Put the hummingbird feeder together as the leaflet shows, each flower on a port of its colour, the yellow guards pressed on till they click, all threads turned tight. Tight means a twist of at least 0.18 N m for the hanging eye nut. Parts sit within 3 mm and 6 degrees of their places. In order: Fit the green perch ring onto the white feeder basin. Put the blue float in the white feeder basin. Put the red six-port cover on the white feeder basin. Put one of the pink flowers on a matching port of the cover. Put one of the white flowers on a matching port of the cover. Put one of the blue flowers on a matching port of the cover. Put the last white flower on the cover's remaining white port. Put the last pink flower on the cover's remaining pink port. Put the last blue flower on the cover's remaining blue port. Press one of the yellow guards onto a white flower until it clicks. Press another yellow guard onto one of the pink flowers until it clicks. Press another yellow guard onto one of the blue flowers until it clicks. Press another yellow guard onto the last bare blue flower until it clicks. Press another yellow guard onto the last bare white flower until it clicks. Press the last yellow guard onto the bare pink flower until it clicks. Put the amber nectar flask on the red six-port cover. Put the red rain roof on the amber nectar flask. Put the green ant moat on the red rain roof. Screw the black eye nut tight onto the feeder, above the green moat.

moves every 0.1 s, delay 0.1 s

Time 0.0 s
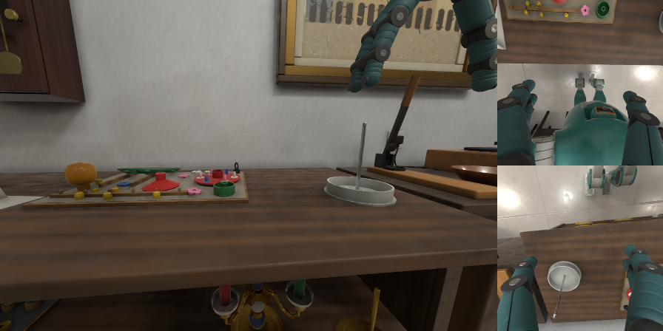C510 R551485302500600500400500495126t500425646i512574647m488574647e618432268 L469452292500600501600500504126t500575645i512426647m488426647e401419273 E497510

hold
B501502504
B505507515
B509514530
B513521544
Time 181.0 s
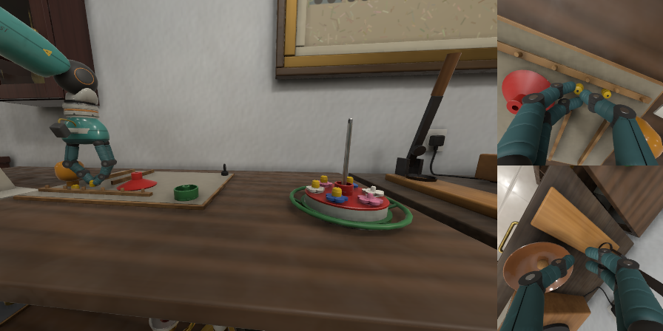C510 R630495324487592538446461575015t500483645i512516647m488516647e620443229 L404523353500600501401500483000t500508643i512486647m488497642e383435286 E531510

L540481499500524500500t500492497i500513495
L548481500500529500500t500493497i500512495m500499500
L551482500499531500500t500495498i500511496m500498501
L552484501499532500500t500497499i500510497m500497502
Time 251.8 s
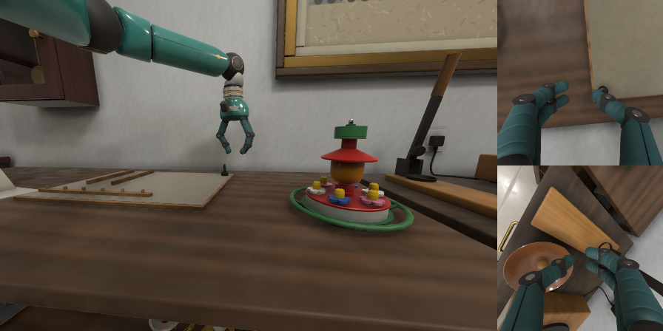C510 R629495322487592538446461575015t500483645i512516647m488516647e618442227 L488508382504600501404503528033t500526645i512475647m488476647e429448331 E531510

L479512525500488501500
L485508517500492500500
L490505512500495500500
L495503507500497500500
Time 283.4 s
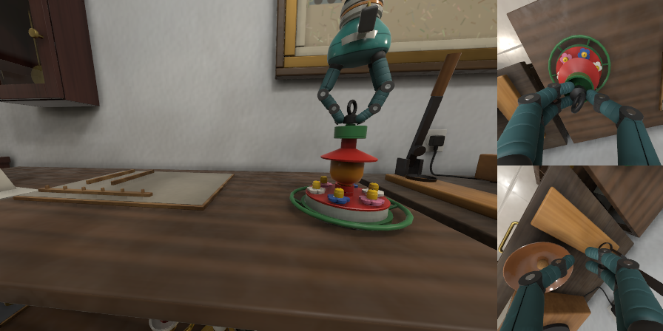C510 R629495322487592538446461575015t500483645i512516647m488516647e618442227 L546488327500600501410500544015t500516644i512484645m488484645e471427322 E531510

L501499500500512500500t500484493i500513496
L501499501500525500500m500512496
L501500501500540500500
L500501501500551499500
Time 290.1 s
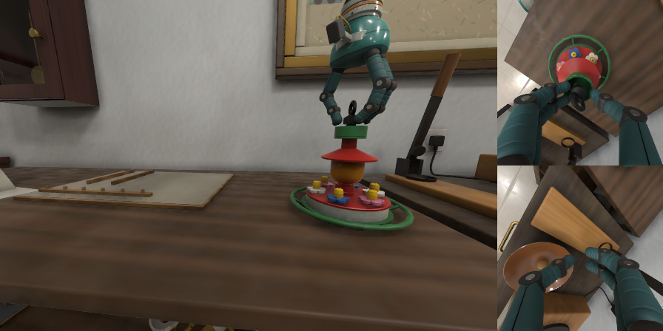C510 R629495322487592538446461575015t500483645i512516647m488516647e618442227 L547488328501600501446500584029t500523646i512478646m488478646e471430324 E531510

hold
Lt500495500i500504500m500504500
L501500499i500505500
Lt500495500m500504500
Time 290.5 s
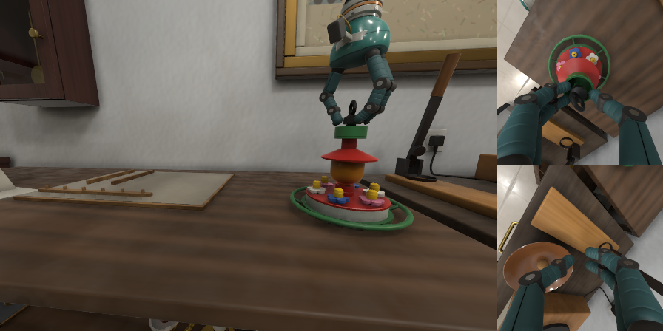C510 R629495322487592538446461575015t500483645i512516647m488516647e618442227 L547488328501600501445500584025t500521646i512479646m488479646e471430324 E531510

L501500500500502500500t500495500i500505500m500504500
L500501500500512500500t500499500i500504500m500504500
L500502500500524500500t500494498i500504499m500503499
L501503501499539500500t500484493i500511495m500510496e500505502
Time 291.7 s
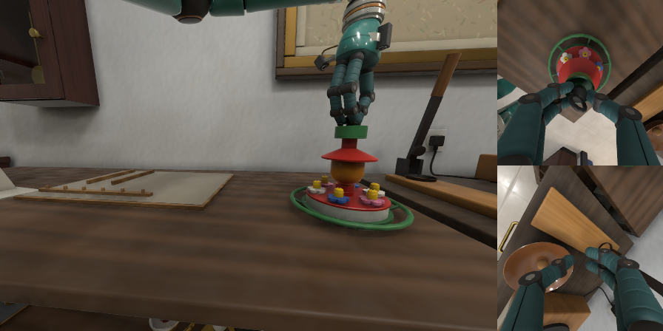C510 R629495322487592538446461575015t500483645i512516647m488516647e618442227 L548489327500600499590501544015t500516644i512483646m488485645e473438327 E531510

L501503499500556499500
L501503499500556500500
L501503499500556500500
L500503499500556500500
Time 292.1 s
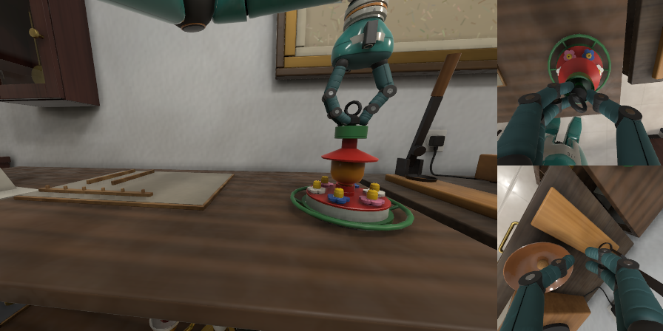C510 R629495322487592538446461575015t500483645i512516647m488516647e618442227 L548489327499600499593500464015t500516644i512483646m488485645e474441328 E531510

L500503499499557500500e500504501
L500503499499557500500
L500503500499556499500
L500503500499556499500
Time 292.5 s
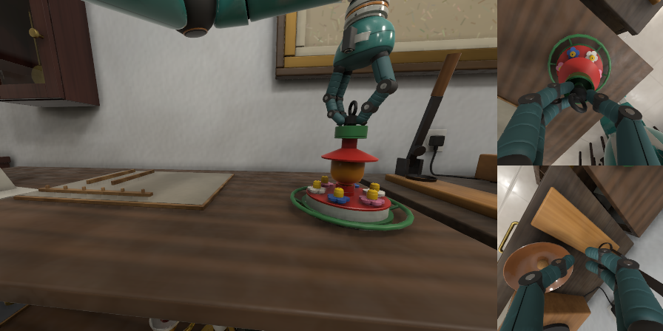C509 R630496324487592538446461575015t500483645i512516647m488516647e620443229 L549489328499600500536500407015t500516644i512483646m488485645e476443330 E531510

L500503500500556500500
L500503500500557500500
L500503500499557500500
L500503501499556500500e500503501
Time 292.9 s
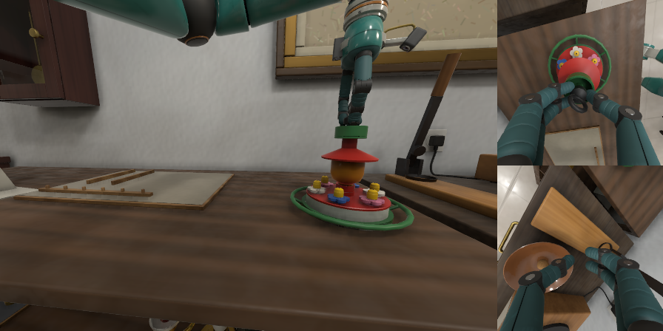C509 R630496324487592538446461575015t500483645i512516647m488516647e620443229 L548490328499600501455501411014t500515644i512484646m488485645e476447331 E531510

L500503500500555500500t500479490i500518493m500514495
L500503500500545500500
L500503500499533500500m500512496
L499502500499518501500m500510496
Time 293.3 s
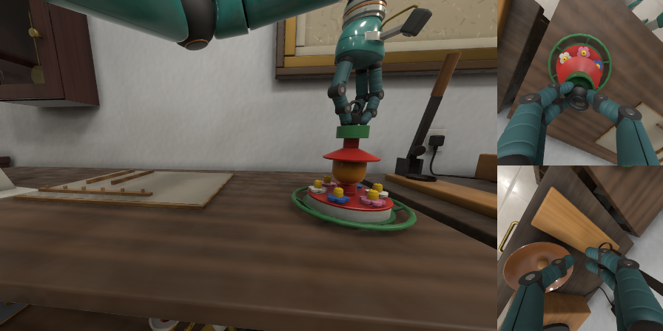C509 R630495324487592538446461575015t500483645i512516647m488516647e620443229 L548490328500600501408501462013t500515644i512483646m488487645e475448331 E531510

L499502500500507501500t500480491
Lt500481491
hold
Lt500485494i500515495m500507498
Lt500495498i500505498m500502499
L500500500t500501500i500499500m500499500
L500499500t500502500i500498500m500498500
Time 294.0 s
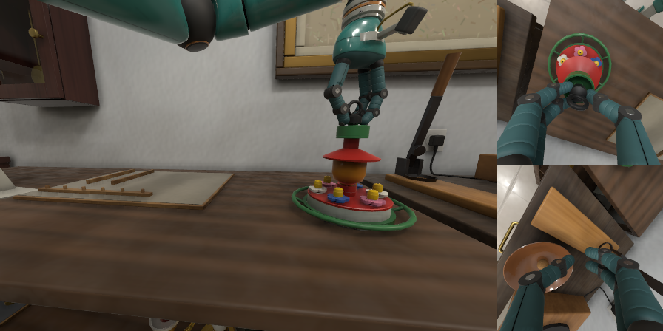C509 R630495324487592538446461575015t500483645i512516647m488516647e620443229 L548490328500600501404501471014t500516645i512482646m488487645e475448332 E531510

L500497499t500503500i500498500m500497500
L500491499t500504500i500497500m500496500
L500483500t500513500i500488500m500485501
L500473500t500519500i500482500m500475500
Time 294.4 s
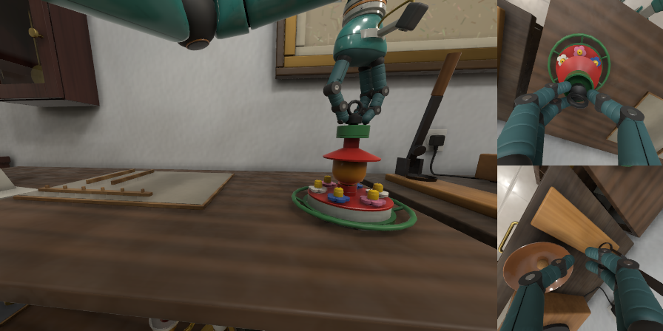C510 R630496324487592538446461575015t500483645i512516647m488516647e620443229 L548488328500600501404500472021t500519645i512478646m488483645e476448331 E531510

L499466500500498500500i500486500m500480501e501477492
L494469500500490500500t500510500m500489500e495473492
L488476501500480500500e489478495
L484486501500474500500e484480497
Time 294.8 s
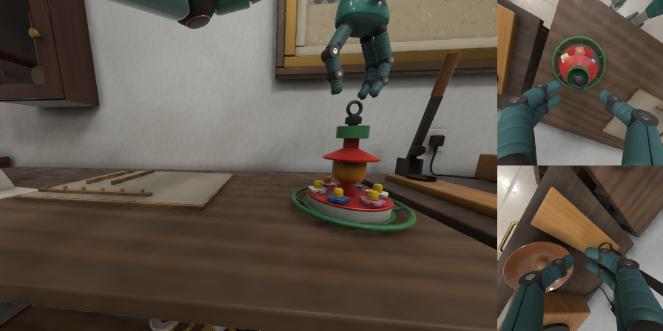C510 R630496324487592538446461575015t500483645i512516647m488516647e620443229 L547475328500600501406500466057t500537645i512463647m488462646e475439328 E531510

L484493501500472500500e482483498
L484496501500471500500e483490500
L484497501500471500500
L484496501500473500500
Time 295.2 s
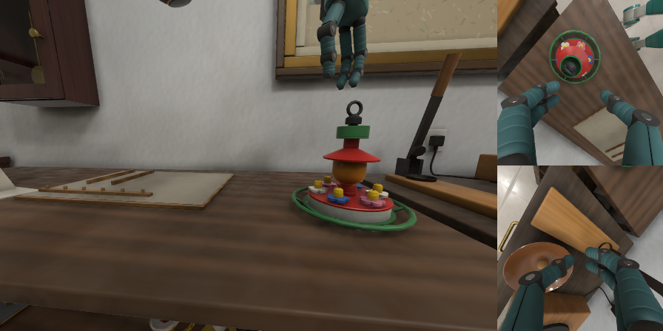C510 R629495322487592538446461575015t500483645i512516647m488516647e618442227 L539470327500600501427500432059t500539645i512463646m488462646e467432326 E531510

L485496500500476500500
L489497500500481501500
L492498500500486501500
L496499500500492500500
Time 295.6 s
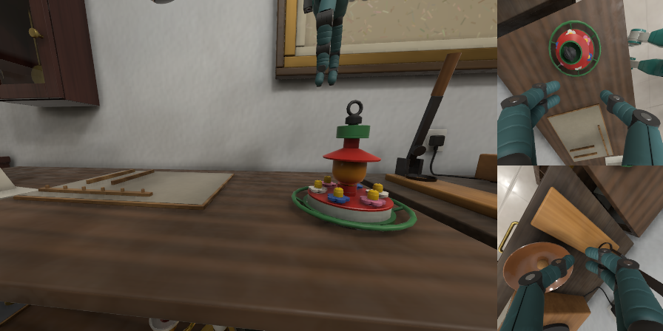C510 R630495324487592538446461575015t500483645i512516647m488516647e620443229 L534469329499600501456500410059t500539645i512462646m488462646e462431328 E531510

hold
hold
hold
hold
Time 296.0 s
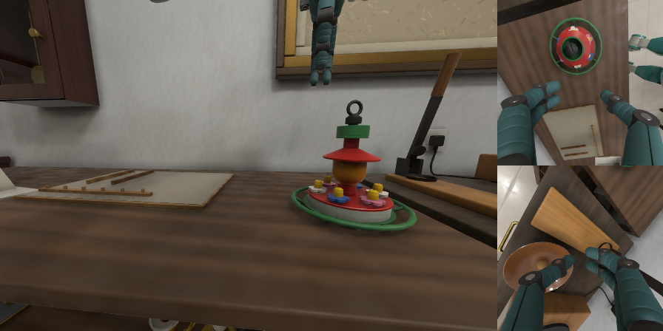C510 R630495324487592538446461575015t500483645i512516647m488516647e620443229 L533469329499600501463501407059t500539645i512462646m488462646e461431328 E531510

hold
hold
hold
hold
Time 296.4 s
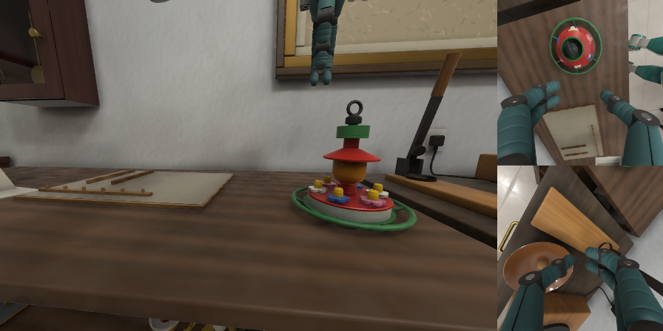C510 R630495324487592538446461575015t500483645i512516647m488516647e620443229 L533469329499600501462500407059t500539645i512462646m488462646e461431328 E531510

hold
hold
hold
hold
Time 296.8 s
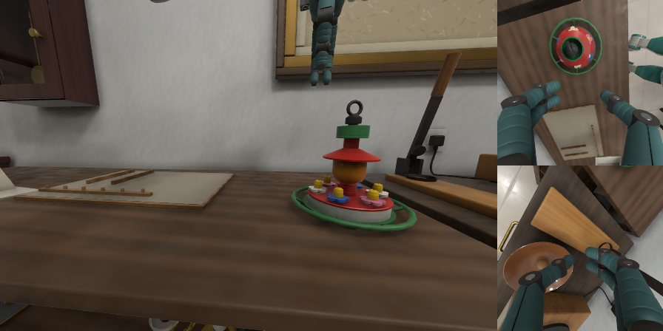C510 R630495324487592538446461575015t500483645i512516647m488516647e620443229 L533469329499600501462500407059t500539645i512462646m488462646e461431328 E531510

done
